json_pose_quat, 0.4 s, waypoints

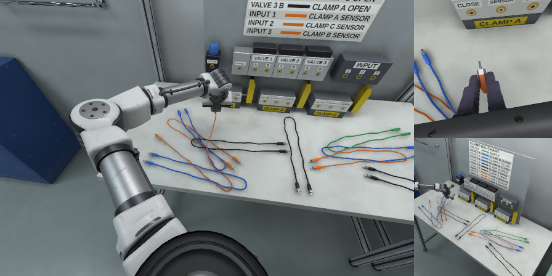R 879 -85 90, 49 -2 -87, -5 -100 0, 13. Base. Head -4 48. Camera 248 -5 604, 67 -5 -74, -7 -100 0
{"arm": {"position": [0.879, -0.085, 0.090], "rotation": [0.004, 0.967, -0.023, 0.254], "gripper": 0.013}, "base": [0.000, 0.000, 0.000], "head": [-0.070, 0.838]}

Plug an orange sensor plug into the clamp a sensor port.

{"arm": {"position": [0.933, -0.131, 0.073], "rotation": [0.031, 0.961, -0.108, 0.254], "gripper": 0.000}}
